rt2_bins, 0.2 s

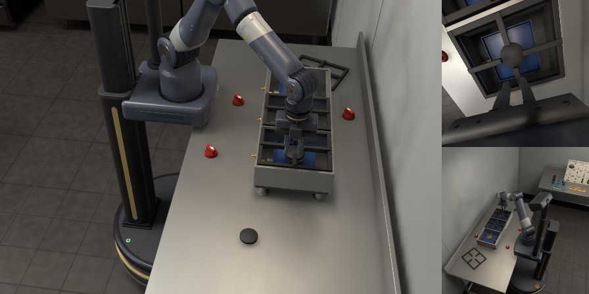R 458 -324 165, 0 1 -100, 100 -1 0, 24. Base. Camera 410 -1354 1095, -11 73 -67, 99 15 0

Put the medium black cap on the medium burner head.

0 113 97 128 128 128 118 107 128 128 128
